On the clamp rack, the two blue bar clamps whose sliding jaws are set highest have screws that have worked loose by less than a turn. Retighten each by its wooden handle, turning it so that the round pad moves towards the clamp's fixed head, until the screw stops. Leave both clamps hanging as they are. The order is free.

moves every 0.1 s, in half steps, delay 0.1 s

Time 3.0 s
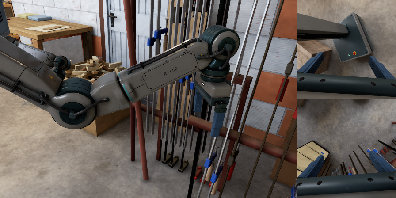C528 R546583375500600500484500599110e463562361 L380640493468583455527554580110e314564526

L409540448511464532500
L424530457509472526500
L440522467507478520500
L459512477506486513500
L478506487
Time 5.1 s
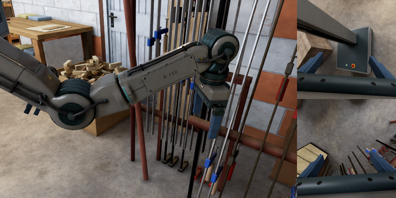C528 R545586377498600504488496599110e462563361 L367646483466572440488560579110e305565517

R474546535519522513500 L622426533450454493500
R472544532520522514500 L622422530454452492500
R469542531520524517500 L622420530457452489500
R465540530520524517500 L621420531460452490500
R462540532520524520500 L619418536461452488500
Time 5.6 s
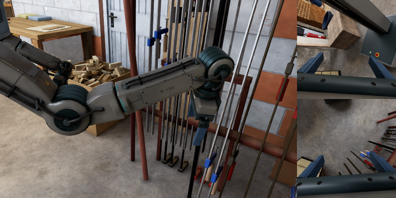C528 R540596385490598518506482598110e459567360 L392632490493546412471584546110e317561532

R457540533519524523500 L619418538461450488500
R454540536519524526500 L619416541461450488500
R449540535519526529500 L620416543460448490500
R446540538521526532496 L617414545458448488491
R439542539521528537500 L615414549457446486500
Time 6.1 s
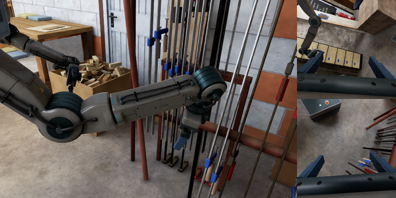C528 R531605392479592534527472592110e455571359 L418615499529519406468594509110e324560537

R433540541521528540488 L613414553456446485476
R426540542521530543500 L612414558452444483500
R420538544520530549493 L608414560450444482480
R414536544521528553500 L604414564449444480500
R410534545519528557493 L600416565448444479485
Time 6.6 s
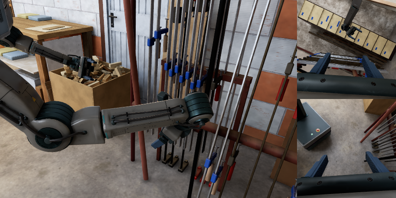C528 R517615402463576553555471579091e448578358 L443597511564485424483593467071e328564536

R407532545519526560500 L595418569447446477500
R407530545519526563492 L589422571447446474485
R406528543517524564500 L586424574448448473500
R406526543517522564494 L583424574447448471487
R403524543516518565500 L582424575447448471500
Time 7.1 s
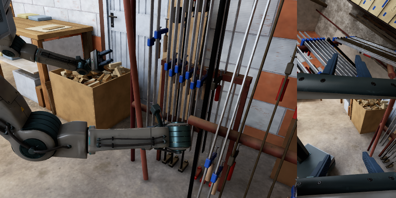C528 R498622412448548571577492563076e438585358 L464580526580451466518574435041e336575527

R403522540516518568500 L580424576446448470500
R405520539516516568500 L580424579447448471500
R406520540516516568500 L583424579447448471500
R409520541514514566500 L586426577447452474500
R412520538513512565500 L588428573448454476500
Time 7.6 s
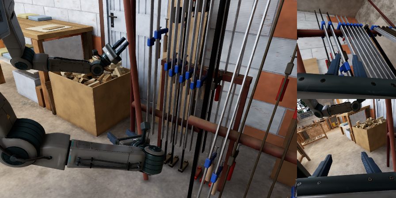C528 R478627421443511582581525553070e425591360 L481564544570431518557538427028e355588515

R419518534512510561500 L585430564449460480500
R428516532511508553500 L579434553453466485500
R444512524509506542500 L564448538463474490500
R459508516506504529500 L546460524474482494500
R475504508503502516500 L526476512485490497500
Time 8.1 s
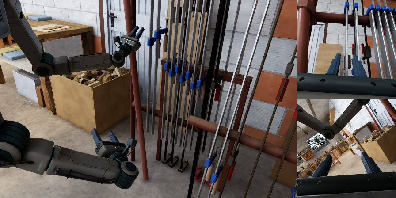C528 R462632429451481585568553550070e413595363 L499551558550436559579505439028e383591506

R487500503501502507500
hold
hold
hold
hold
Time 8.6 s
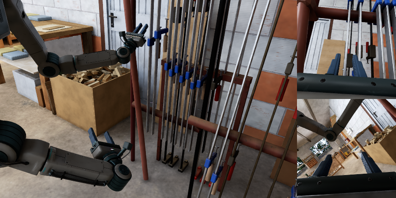C528 R458632430454477586564558550070e410596364 L502549560546440566581500442028e389590505

hold
R499496496 L496496495
L496494495
hold
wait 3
R499504498 L499504498
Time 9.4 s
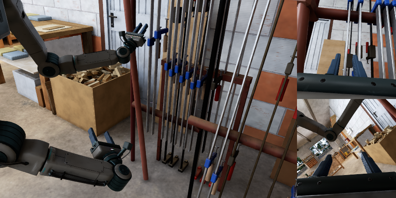C528 R459632430454477586564558550070e410596364 L502548560546440565581500442028e389590505

R499516498e506514500 L497514497e502516499
R499530498e504532502 L497530497e502532499
R499546498e504546502 L497546497e502548499
R499558498e511550501 L499558498e503552497
R499560498e511550501 L499560498e503554497
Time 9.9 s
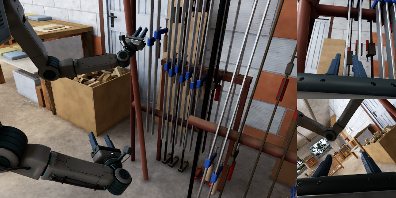C528 R459638430454477586565558550070e410600364 L502555560546440565581500442028e389594504

R499556498e508550501 L499554498e503554497
R499550498e506552500 L497548497e502552499
R497550497e503552500 L497548497e502552499
R497550497e503552500 L497548497e502552499
R499550498e503552500 L497548497e503552500
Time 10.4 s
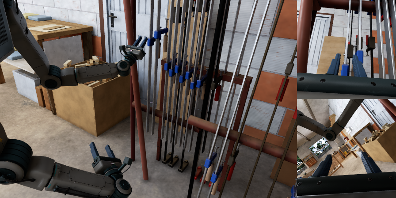C528 R458651430454477586565558550070e411611364 L502567560546440565581500442028e388606504

R499550498e503552500 L499548498e503552500
R499550498e506552500 L499550498e503552500
R499548498e503552500 L499548498e503552500
R499550498e503552500 L497548497e502552499
R499550498e503552500 L497548497e502552499
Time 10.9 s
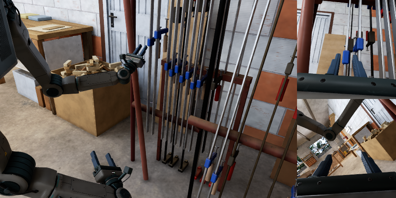C528 R459662430454477586564558550070e411622364 L502578560546440565581500442028e389617504

R499548498e501552502 L497546497e503552500
R499538498e494554500 L497538497e504552502
R499526498e493544501 L499524498e503540503
hold
L497500497
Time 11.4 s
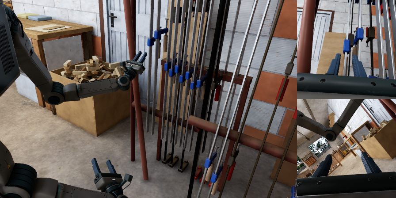C528 R459671430454477586565558550070e410633364 L502587560546440565581500442028e389628504

L497498497
hold
hold
L511500517
L525502536
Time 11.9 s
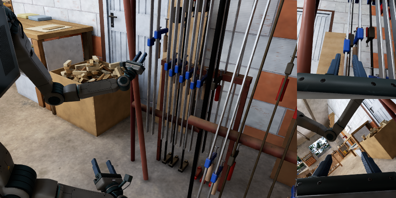C528 R459671430454477586564558550070e410635364 L502587560546440565581500442028e389629505

L540502553
L545504559
L546504561
L543504560
L535502551
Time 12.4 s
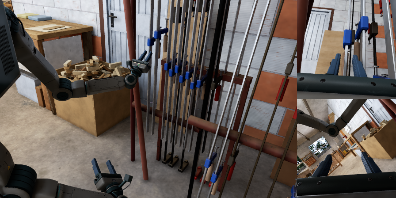C528 R459671430454477586565558550070e410635364 L511589572546440565581500442028e398624509

L528502539
L515500521500500503500
hold
hold
L499496498500500500472
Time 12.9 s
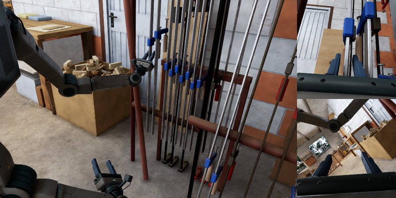C528 R459671430454477586564558550070e410635364 L516590578547440565582500442028e405620512

hold
hold
hold
hold
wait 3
L490494485497500503500
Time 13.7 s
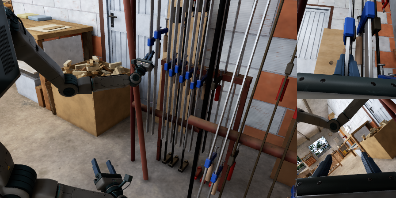C528 R459671430454477586565558550070e410635364 L516590579547440565581500442008e405620512

L481494471494500505500
R502496499 L469490451486500509500
L459486436483500511500
R502496499 L454482424481500511500
R502496499 L453478419481502511500
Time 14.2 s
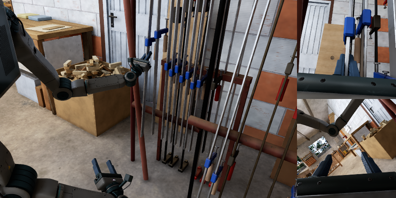C528 R459671430454477586564558550070e410635364 L511589571550450571582500442008e398624509

R504496499499500498500 L454474418481502511500
R504496499 L457470418482500510500
R504496499 L460466419481500508500
L464462418481498508500
R502496499 L466456416481498508500
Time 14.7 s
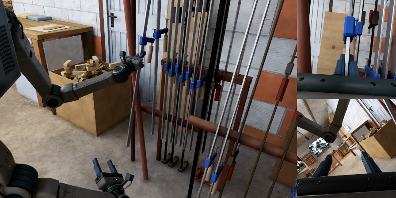C528 R460671430454478586565558550070e411634364 L502585554554468578582497442008e388631501

R502494499 L469454416482498507500
R502494499 L470450418481498506500
R503494497 L473448418481498506500
R503496497499498498500 L478444419481496506500
R503496497 L481442419481496506500
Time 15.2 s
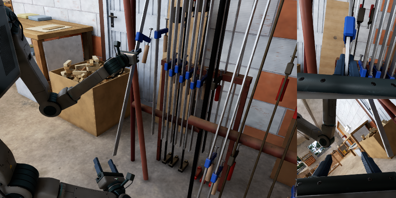C528 R461670431454478586565558550070e411634364 L496577538554486583583493445008e391634485

R502496499 L484438419480496504500
R502496499 L487438422480496504500
L490444435483496504500
R500496497 L493454451488496502500
L495470470
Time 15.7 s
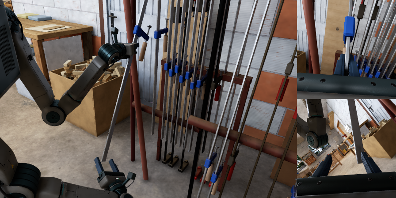C528 R462670431453478586565558550070e413634364 L494567523551503586585489449008e404631462

L496480483
L495486491502500499500
hold
hold
hold
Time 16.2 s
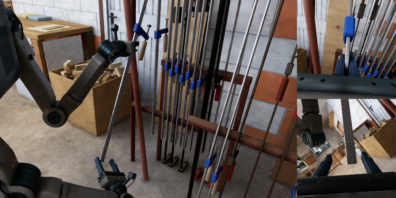C528 R462670431453478586565558550070e413634364 L494565521551505586586489450008e408629457

hold
hold
R496496495
hold
hold
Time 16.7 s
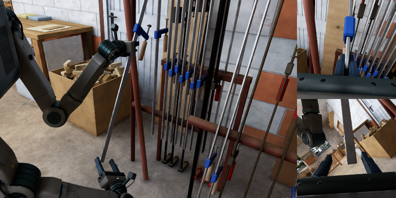C528 R462670431453478586565558550070e413634364 L494565521551505586586488450008e408629457

hold
hold
R496500514
R493500532
R485496547
R479490549
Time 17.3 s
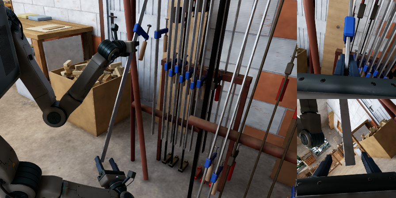C528 R461671434453478586565558550070e413633365 L494565521551505586586488450008e408629457

R476486543
R479488531
R486492517
R492494506
hold
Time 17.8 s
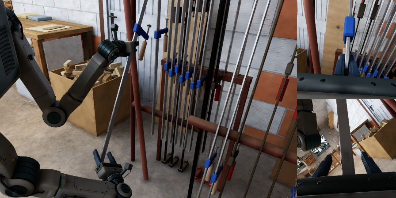C528 R458669442453479586565558550070e410633371 L494565521551505586586489450008e408629457

R497496497502500499460
R497496497502500499460
R497496497502500499460
R497496497500500500460
R497496497500500500460
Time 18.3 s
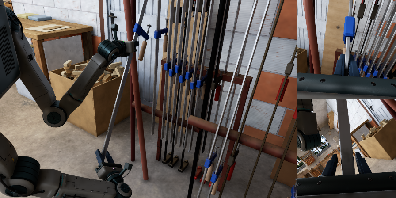C528 R458669442453478586565557550033e410633371 L494565521551505586586489450008e408629457

R499496496500500500470
hold
hold
hold
R497496497 L495488494
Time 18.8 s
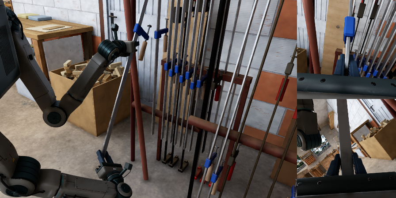C528 R458669442453478585565557551029e410633371 L494565521551506586586489450008e408629457

hold
hold
L496494495500500500500
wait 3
L497496497
hold
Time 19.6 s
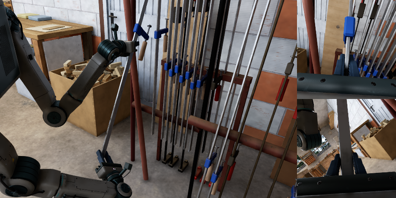C528 R457669442453478585565557551029e410633371 L494565521551506586586489450008e408629457

hold
hold
hold
hold
L492490491502500499540
hold
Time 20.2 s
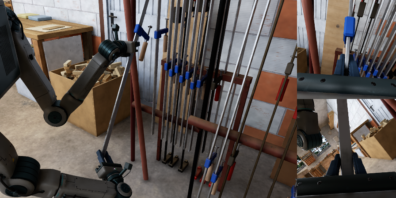C528 R457669442453478585565557550029e409633371 L495566522551506586586489450008e408629458

hold
hold
hold
hold
hold
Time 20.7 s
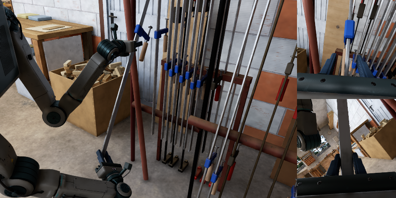C528 R457669442453479586565558550029e409633371 L494565521551506586586489450048e408629457

L497496500
hold
hold
L495492494500502497500
L491484489499510490500
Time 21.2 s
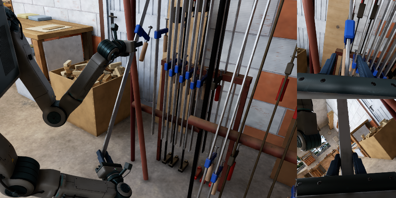C528 R457669442453479586565558550029e410633371 L494565521551506586586489450048e408629457

L486474480496518483500
L479468476492524478500
L475466471489528475500
L474464469491530474500
L470466471491528471500
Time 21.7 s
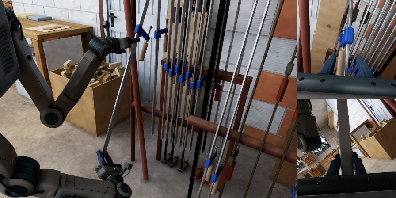C528 R457669442453479586565558550029e410633371 L491560517564502577575475439048e405631458

L462472477490524464500
L455484491491516458500
L454504507491506455500
L458520522493498454500
R496496495 L465530524495494457500
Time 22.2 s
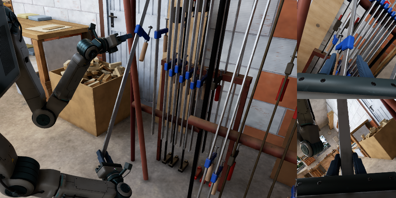C528 R457669442453479586565558550029e410633371 L483557515571487569556452433048e393635463

L473536523497496463500
R495494494 L479538518500500469500
L480540520500502469500
R494492492 L478544527498502470500
R494492492 L477544541494498468500
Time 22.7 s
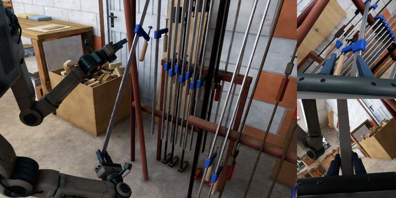C528 R457669442453479586565558550029e409633371 L478565520565471570543438435048e374639472

R494492492 L474544559490494464500
R494492492 L477540566487494456503
R494492492 L486540561488498452500
R494492492 L500542547489506449500
R495494494 L515546527489514449500
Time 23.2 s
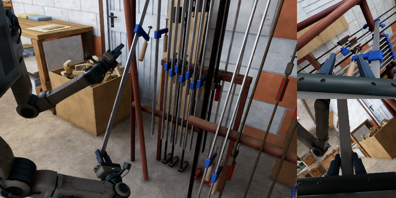C528 R456668441453479586565558549029e407634370 L474575533553459574524424440051e364637486

L526548512486522449500
L534548503483526446500
L537544497483526443500
L539538493482528439500
L539530488483530436500
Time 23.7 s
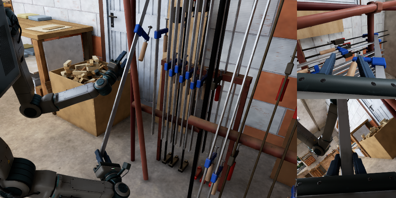C528 R456668441453479586565558549029e406634370 L480586536545447572483416448051e367637487

L540522479486532434500
L541514471487534432500
L541504462493538433500
L541498455496542433500
L543492448498544436500
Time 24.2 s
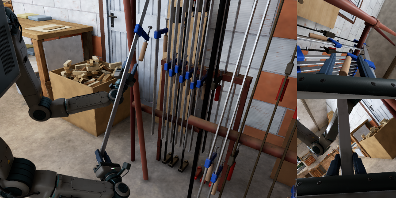C528 R456668441453479586565558549029e406634370 L489590531533434567435432466051e381637480

L539490446501544442500
L532488452501538452500
L522490463503528466500
R496496495 L510490478502516480500
hold
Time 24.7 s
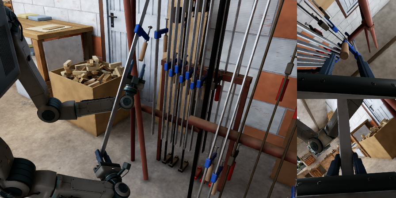C528 R456668441453479586565558549029e406634370 L497589522524423559409461487051e393635474

L499494496
hold
hold
L506486510
L513472525500500500495
L518460534
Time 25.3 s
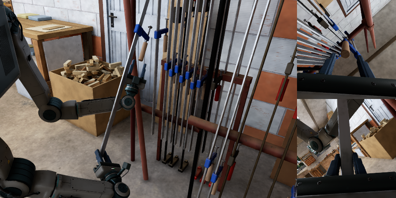C528 R456668441453479586565558549029e406634370 L498588522524423559408463489051e395634474

L516456534500500500493
L510458528
L507466520
L503476510
hold
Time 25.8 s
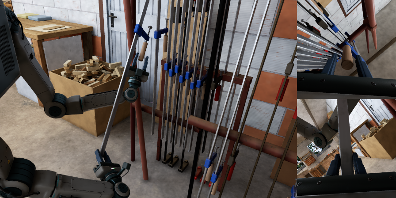C528 R456668441453479586565558549029e406634370 L501581529524423559408463489044e399632480

hold
L497496497500500500460
L497496497500500500460
L497496497500500500460
hold
L497496497500500500473
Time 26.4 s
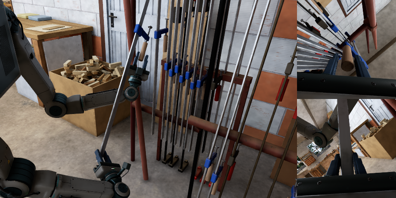C528 R456668441453479586565558549029e406634370 L501580529524423559408463489027e399632481

L499498498
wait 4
L499498498512464527500
L499498498522430554500
L499498498531402574500
L499498498533394579500
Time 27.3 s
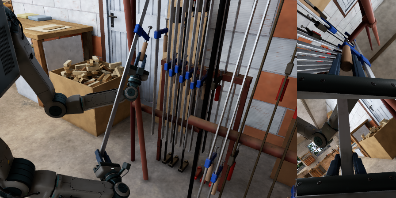C528 R456668441453479586565558549029e406634370 L501580529524423559416453472024e399632481

L499496498534392581500
L499496498533392582500
L499496498533392582500
L497496497533392582500
L497496497533392582500
